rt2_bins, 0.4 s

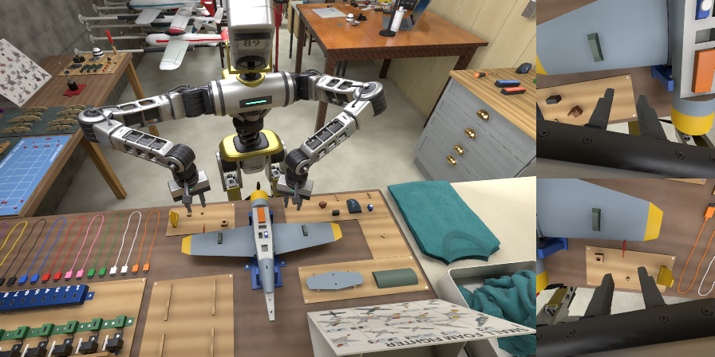R 359 -270 177, 0 0 -100, 18 -98 0, 36. L 409 50 127, 0 -1 -100, -54 -84 1, 34. Base. Camera 923 -185 851, -66 19 -72, 27 96 0

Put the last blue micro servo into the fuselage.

0 128 128 128 128 128 128 173 131 191 121 128 127 72 166 128 128 128
